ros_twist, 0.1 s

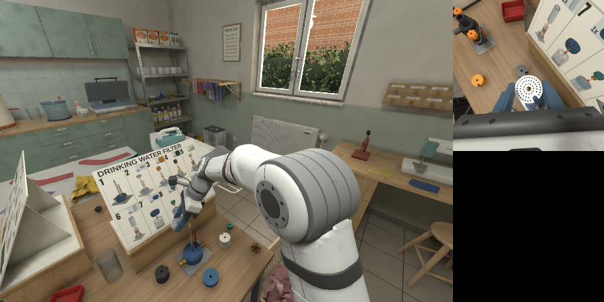R 391 461 229, -29 44 -85, 84 54 -1, 48. Base. Camera 12 176 720, 86 25 -44, 28 -96 0

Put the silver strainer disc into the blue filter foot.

twist: {linear: {x: 0.022, y: -0.019, z: -0.011}, angular: {x: 0.00, y: 0.00, z: 0.00}}
gripper: {position: 0.037}
cmd_vel: {linear: {x: 0.000, y: 0.000}, angular: {z: 0.00}}
